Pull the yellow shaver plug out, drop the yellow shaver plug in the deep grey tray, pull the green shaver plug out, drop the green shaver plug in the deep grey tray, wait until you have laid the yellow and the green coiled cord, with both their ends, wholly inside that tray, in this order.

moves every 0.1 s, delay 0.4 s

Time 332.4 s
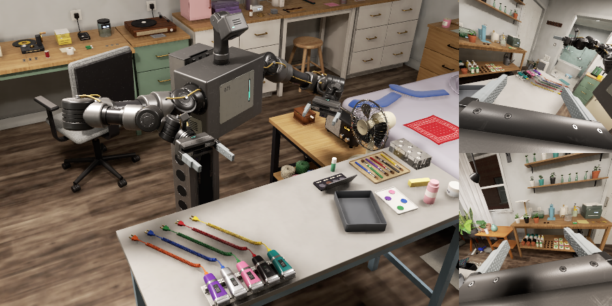C532 R491679516564507423424488436110e381668571 L588715647457507410410490543110e612734768

hold
B500500497
B500500488
B500500476
R498500500 B500500464
Re499494504 L499500499 B500500453
R498500500 B500500443
B500500436
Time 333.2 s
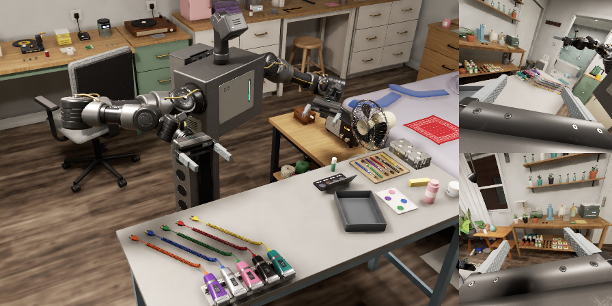C532 R489679516563507422423487437110e379668572 L587715645455507411411490544110e613734766

Re500496502 L499500499 B500500430
R499500500 B500500426
B500500423
B500500421
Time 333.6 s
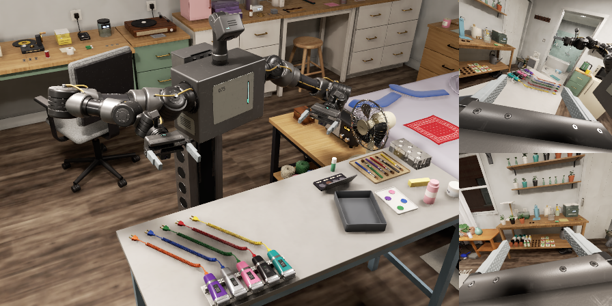C532 R461679518549507413414487450110e364666588 L579715629442507419419490558110e622734747

B500500422
B500500428
B500500432
B500500439
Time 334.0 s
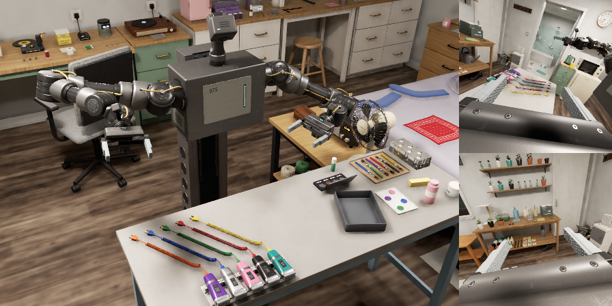C532 R423679527529507404405488471110e346665617 L563715609425507434434490574110e632734715

B500500448
R501500500 L501499501 B500500457
B500500469
R502500499e499503497 L502500500 B500500480
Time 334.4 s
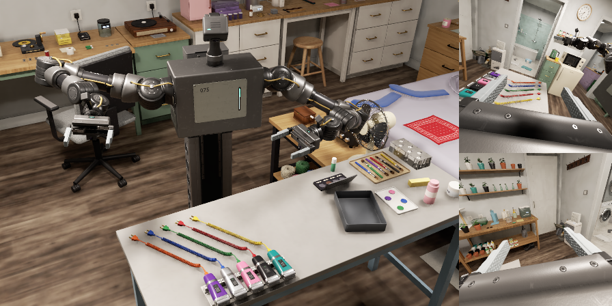C532 R390679544508507401401488491110e333665650 L544715593413507452451490587110e634734681

Re498506496
Re498507496
R501500499
hold
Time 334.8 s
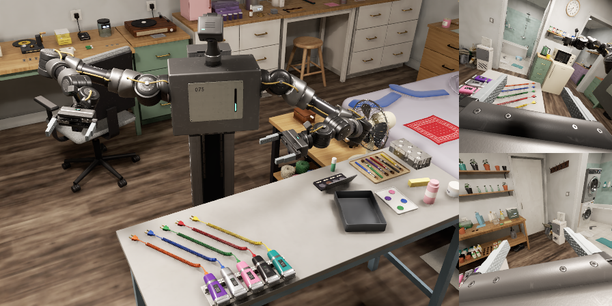C532 R373679556496507400401488503110e329665670 L532714587408507462462490592110e632734661

L500500501
hold
hold
hold
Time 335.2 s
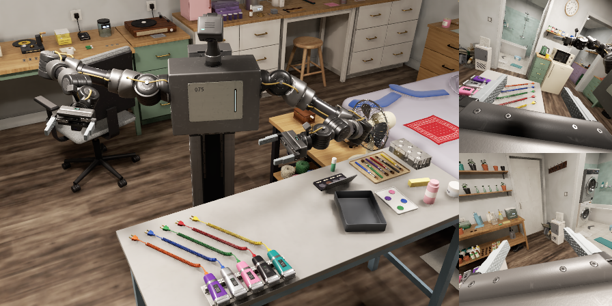C532 R373679556495507400401488504110e328668671 L532715587407507463462490592110e631734659

L499505489502497499460
L497510476505494497460
L495517461509490496460
L494521452511487495460
L494524449512485494460
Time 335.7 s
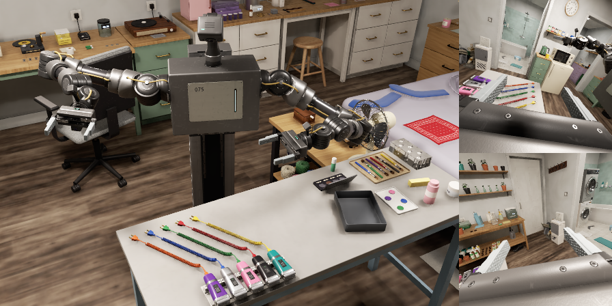C532 R373679556495507400401488504110e328668671 L532715587407507463462490592110e632734660

L495525451512485493465
L496525454512485493500
L497525456512484493500
L498525459513484493500
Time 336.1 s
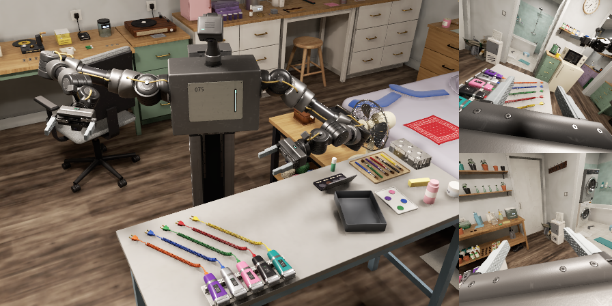C532 R373679556495507400401488504110e328668671 L531721573413516453451482585076e627737649

L499524463513484493500
L500523467512484493500
L501523470512484493500
L501522474512485493500
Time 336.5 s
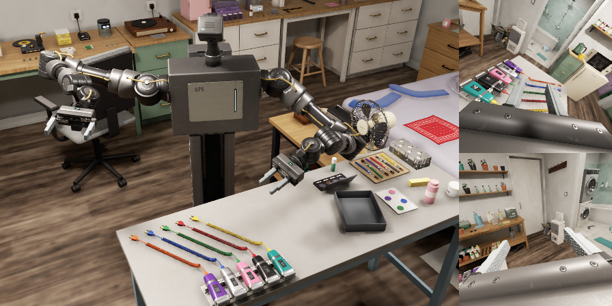C532 R373679556495507400401488504110e328668671 L529731553427532440432474569041e618737634

L502522477513485493500
L502521481513484493500
L503520484512484493500
L503519488512485494500e479478474
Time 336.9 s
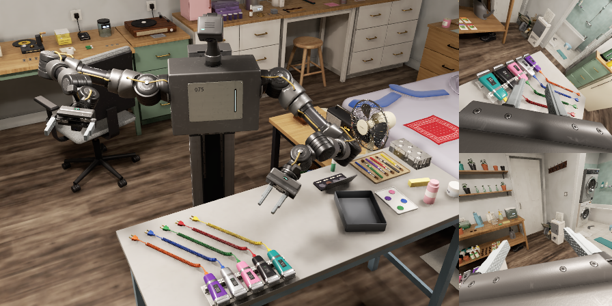C532 R373679556495507400401488504110e328668671 L529741539444549433417470547041e610735621

L503519491513485494500e482470474
L504517494513484493500e482465474
L504516497512485493500e479465476
L503515501512485493500e477464477
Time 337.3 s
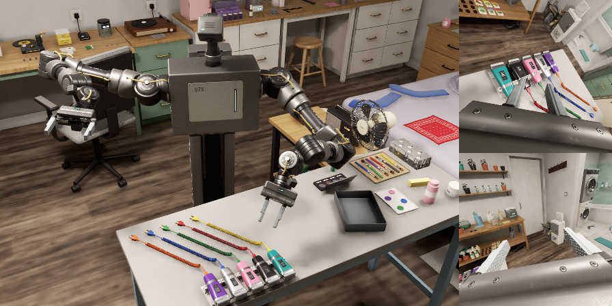C532 R373679556495507400401488504110e328668671 L530750530464565434407471523041e601729609

L503515503513485493500e473465478
L503513506513485494500e472466481
L502513508513485494500e471465483
L501513510512485494500e470464485
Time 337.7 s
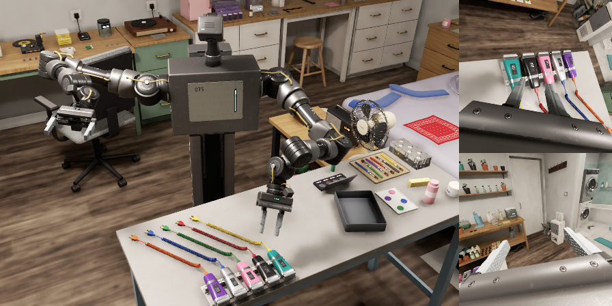C532 R373679556495507400401488504110e328668670 L532757528483579441403477498041e594717599

L501512511511486494500e468467487
L501510510509489495500e475479492
L501508508507493497500e482487495
L501505504504496498500
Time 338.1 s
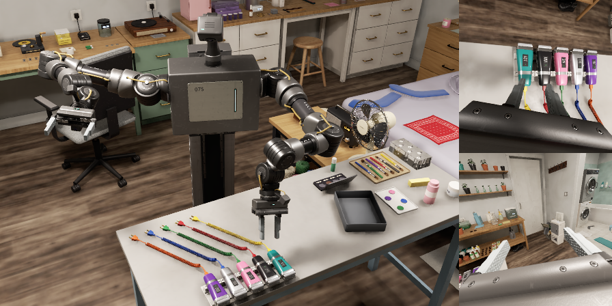C532 R373679556495507400401488504110e328668670 L533763529499588453404487476041e583702591

hold
hold
hold
L500505503
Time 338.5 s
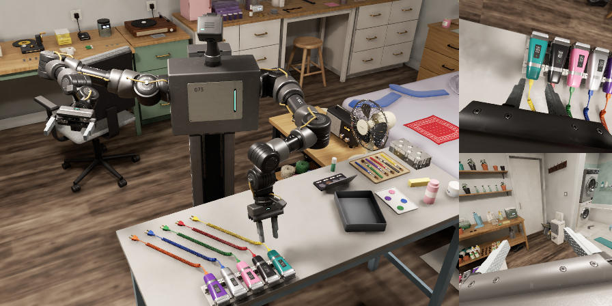C532 R373679556495507400401488504110e328668671 L533768534514594468409499458041e573693587

L501511504e501502500
L502517505e503501501
L501519504e501500500
L501521504e500502500
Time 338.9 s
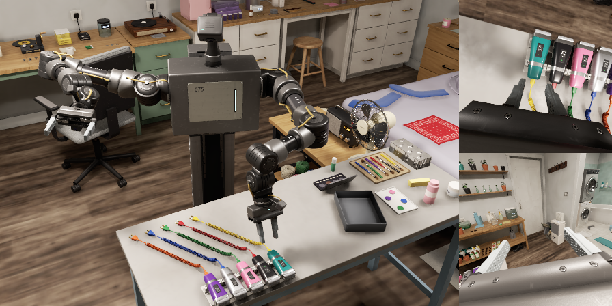C532 R373679556495507400401488504110e328668670 L533768534515594469410500456041e571692587

L501523504500499500500e496501499
L501519502e495499499
L500516501
L500511500
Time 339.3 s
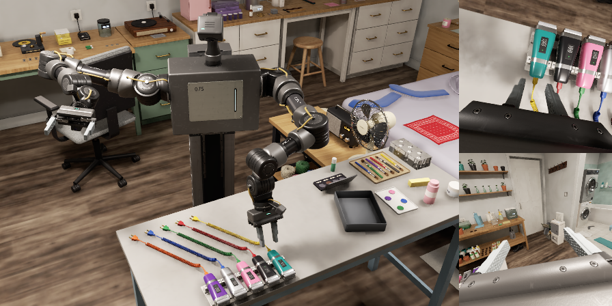C532 R373679556495507400401488504110e328668671 L533774535515594469410500456041e572693587

L501508500
L501504500
hold
hold
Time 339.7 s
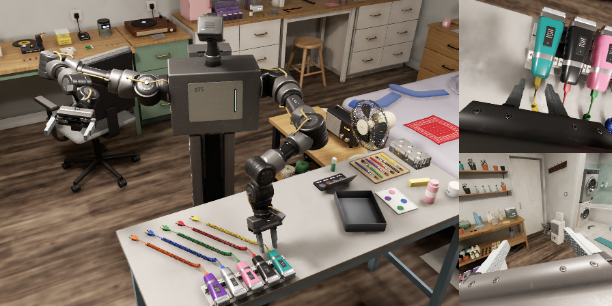C532 R373679556495507400401488504110e328668671 L533783537515594470410500455041e570694586

hold
L499500498500500500460
L499500497
L499500497
hold
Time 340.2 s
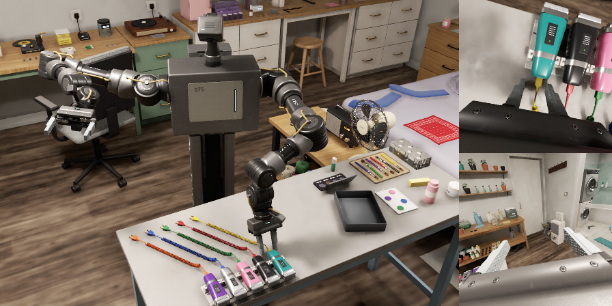C532 R373679556495507400401488504110e328668670 L534785536515594470410500455041e570695586

hold
hold
hold
L498500503
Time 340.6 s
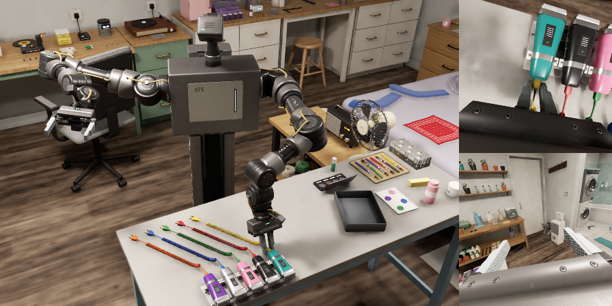C532 R373679556495507400401488504110e328668670 L533785535515594470411500455012e569695586

L497500506
L495500510
L494500512
L493500514e500498500
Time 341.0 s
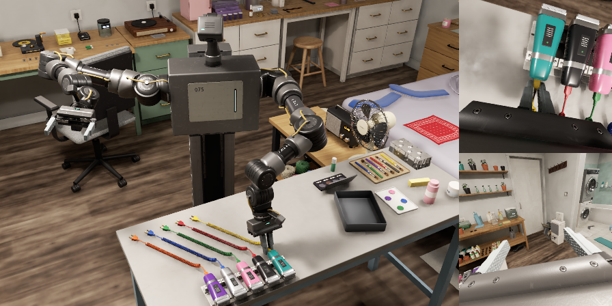C532 R373679556495507400401488504110e328668670 L533785535515594470411500455011e569695586

L495500511e498493499
L497500506e498494499
hold
hold
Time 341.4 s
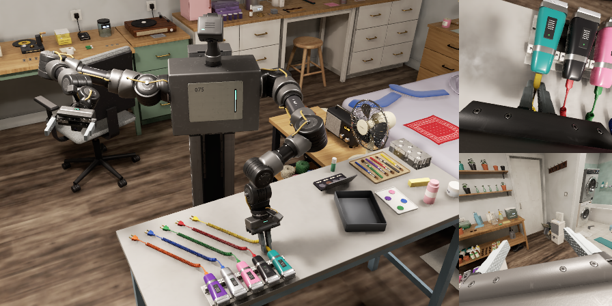C532 R373679556495507400401488504110e328668670 L532785539515594469410500455011e569695586

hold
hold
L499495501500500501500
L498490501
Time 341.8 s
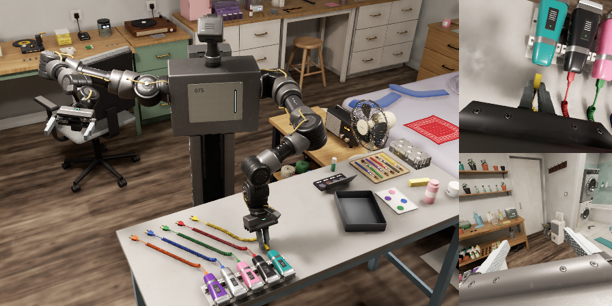C532 R373679556495507400401488504110e329668671 L530785541515594470410500456011e569694586

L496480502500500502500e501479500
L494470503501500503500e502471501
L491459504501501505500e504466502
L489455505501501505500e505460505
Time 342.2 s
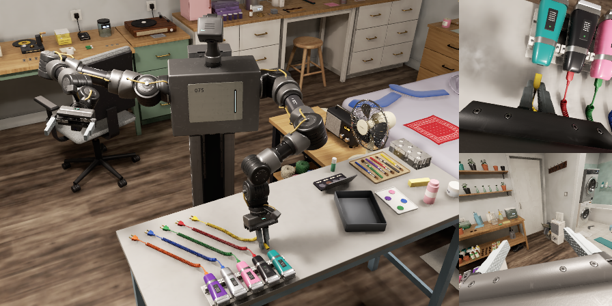C532 R373679556495507400401488504110e329668671 L530784541515594469410499455011e569693586

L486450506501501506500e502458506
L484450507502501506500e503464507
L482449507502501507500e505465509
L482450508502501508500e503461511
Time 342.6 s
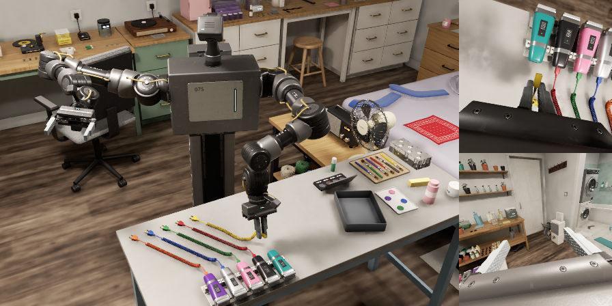C532 R373679556495507400401488504110e328668670 L527770542510595470410495456011e570683587

L481449508501501508500e503462513
L481449508501501508500e504469512
L483450507502501508500e506475512
L485450506502501509500e507476512
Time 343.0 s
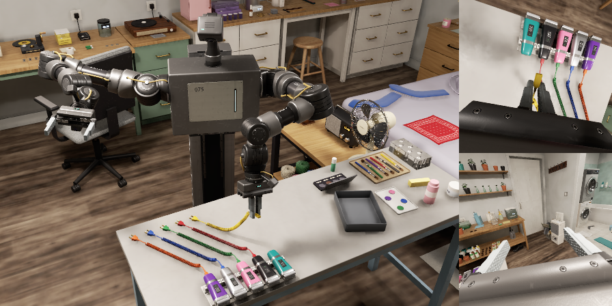C532 R373679556495507400401488504110e328668670 L520750545500596471411487457011e572667590

L487452505502501509500
L490455504501501508500
L493461503501501507500
L494469503501502507500
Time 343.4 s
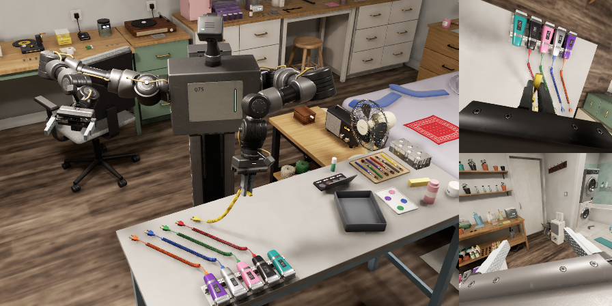C532 R373679556495507400401488504110e328668670 L513729548489596473412478458011e573653595

L496478502501502506500
L499486500501501506500
L500490500501500505500
L500492500501500504500
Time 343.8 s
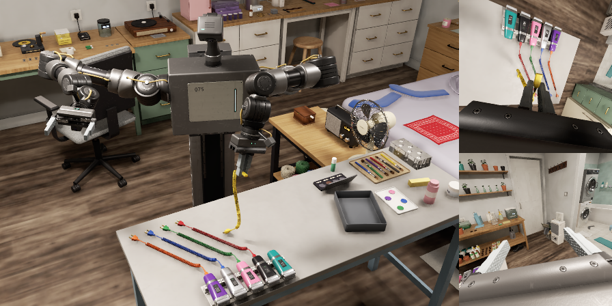C532 R373679556495507400401488504110e328668670 L509713549479594474414470459011e576646599

L500492500
L500491500500500502500
L500491500
L501490500
